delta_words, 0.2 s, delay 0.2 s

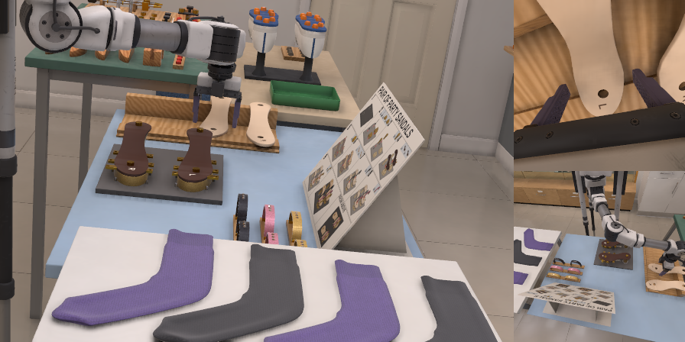R -36 645 2142, -1 100 0, 100 1 -6, 94. Base. Camera 687, 4 34 94, 99 -12 0

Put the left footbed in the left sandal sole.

R down 12 tipaway 0 close 30 B500500500
